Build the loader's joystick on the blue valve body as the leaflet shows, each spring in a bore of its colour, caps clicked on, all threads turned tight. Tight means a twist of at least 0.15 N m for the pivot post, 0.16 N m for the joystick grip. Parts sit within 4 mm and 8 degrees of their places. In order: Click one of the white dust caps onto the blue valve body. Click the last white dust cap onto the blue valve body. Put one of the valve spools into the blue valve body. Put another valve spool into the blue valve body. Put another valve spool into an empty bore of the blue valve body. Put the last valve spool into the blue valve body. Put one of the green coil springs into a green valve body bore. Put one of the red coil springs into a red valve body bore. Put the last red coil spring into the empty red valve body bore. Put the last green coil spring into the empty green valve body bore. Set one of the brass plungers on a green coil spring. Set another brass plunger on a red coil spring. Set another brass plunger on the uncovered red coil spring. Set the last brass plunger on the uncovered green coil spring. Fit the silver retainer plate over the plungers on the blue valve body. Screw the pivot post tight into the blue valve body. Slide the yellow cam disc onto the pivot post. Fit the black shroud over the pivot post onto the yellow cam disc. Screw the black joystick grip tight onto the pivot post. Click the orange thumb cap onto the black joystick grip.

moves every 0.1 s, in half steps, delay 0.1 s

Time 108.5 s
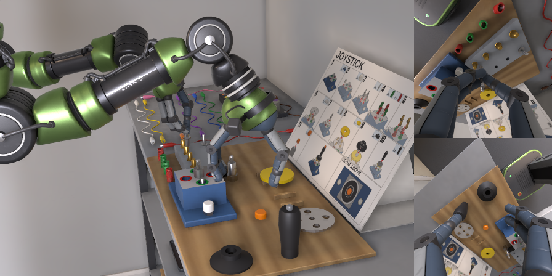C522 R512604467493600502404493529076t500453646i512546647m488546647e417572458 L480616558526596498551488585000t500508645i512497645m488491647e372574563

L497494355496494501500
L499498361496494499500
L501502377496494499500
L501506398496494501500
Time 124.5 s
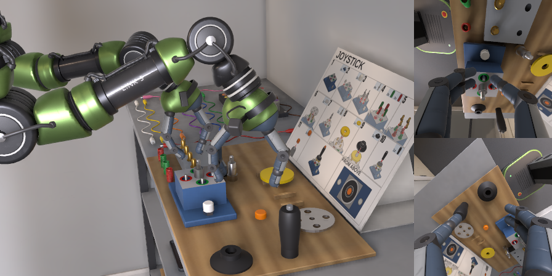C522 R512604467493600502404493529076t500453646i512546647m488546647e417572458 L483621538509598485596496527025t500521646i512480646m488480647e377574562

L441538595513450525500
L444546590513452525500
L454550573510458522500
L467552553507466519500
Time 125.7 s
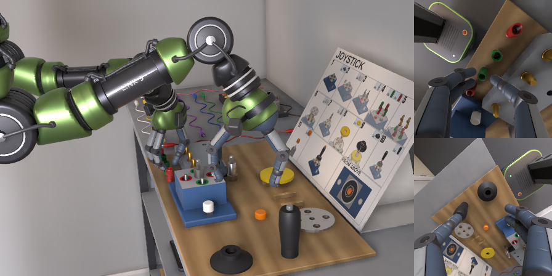C522 R512604467493600502404493529076t500453646i512546647m488546647e417572458 L470638561490599496575510566025t500521646i512480646m488480647e377574563

hold
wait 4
Lt500494500i500504501m500506500
hold
L499500498t500494500i500505500m500506500
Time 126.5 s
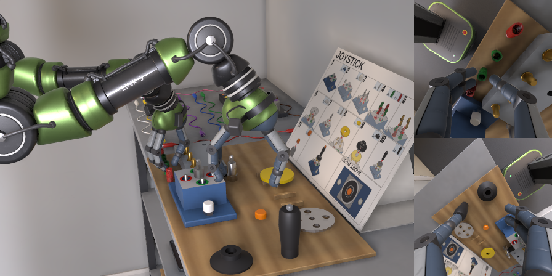C522 R512604467493600502404493529076t500453646i512546647m488546647e417572458 L470639561490599496575510566020t500519646i512481647m488482647e377574563

Lt500494500i500506500m500506500
Lt500494500i500506500m500506500
Lt500496500i500503500m500506500
Lt500500499i500501499m500506499
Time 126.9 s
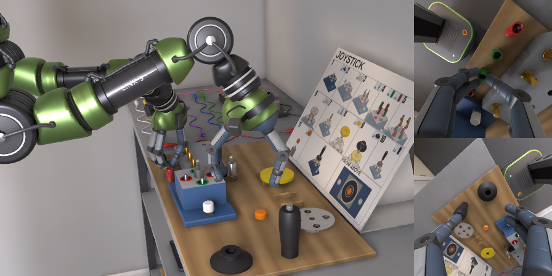C522 R512604467493600502404493529076t500453646i512546647m488546647e417572458 L470639561490599496575510566008t500513646i512486648m488489647e377574563

Lt500497499i500504499m500502499
Lt500494498i500507498m500502499
Lt500491497i500509497m500504498
hold
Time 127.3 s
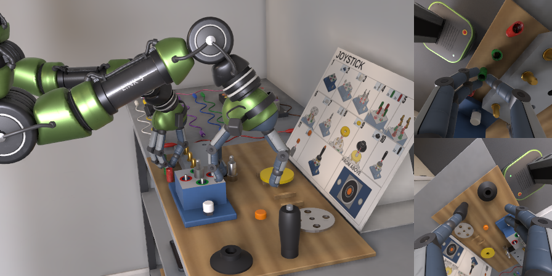C522 R512604467493600502404493529076t500453646i512546647m488546647e417572458 L470639561490599496575510566005t500511646i512486648m488493646e377574563

hold
L498494501
L498484501
L498472501
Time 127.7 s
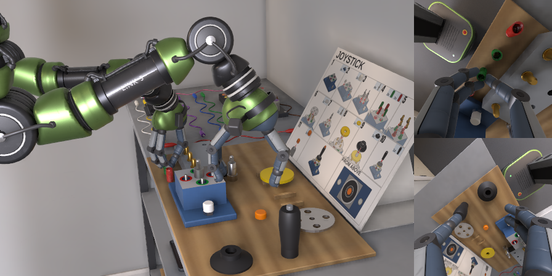C522 R512604467493600502404493529076t500453646i512546647m488546647e417572458 L470638561490599496575510566003t500510646i512485648m488496645e377574563

L498462501
L499450490
L501438475
L506430448
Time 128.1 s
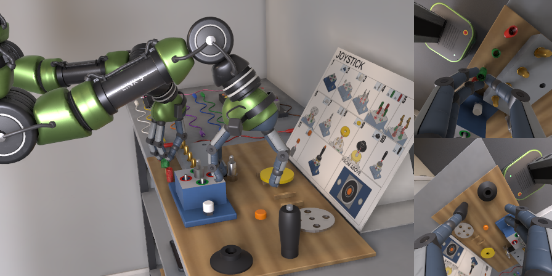C522 R512604467493600502404493529076t500453646i512546647m488546647e417572458 L470632560490599496575510566003t500510646i512485648m488496645e377574563

L513428420
L519432395
L525440379
L531450373498500501500
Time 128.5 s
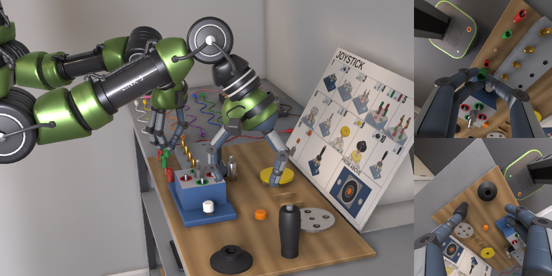C522 R512604467493600502404493529076t500453646i512546647m488546647e417572458 L472621547490599496575510566003t500510646i512485648m488496645e381574561

L536460369
L546472373
L556486381
L564500401
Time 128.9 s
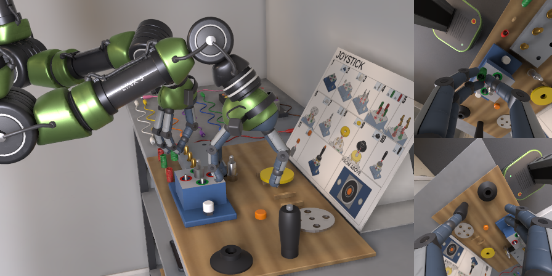C522 R512604467493600502404493529076t500453646i512546647m488546647e417572458 L479615526490599496575510566003t500510646i512485648m488496645e393572555

L565516434
L557522466
L541522491
L523514502
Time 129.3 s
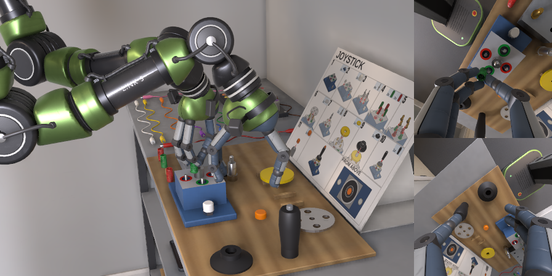C522 R512604467493600502404493529076t500453646i512546647m488546647e417572458 L490617515489599496575511566003t500510646i512485648m488496645e406568547

L512508505
hold
L501500502499500498500
hold
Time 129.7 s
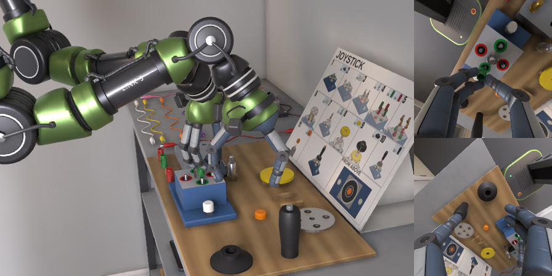C522 R512604467493600502404493529076t500453646i512546647m488546647e417572458 L492619515489599496575511566003t500510646i512485648m488496645e408566546

hold
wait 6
L499502502
L499506504499500502500
L499510504
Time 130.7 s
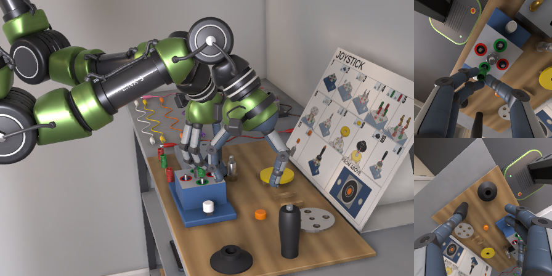C522 R512604467493600502404493529076t500453646i512546647m488546647e417572458 L492619515490599496575511566003t500510646i512485648m488496645e408567546

L499510502
L499512502
L498512501
L496512501
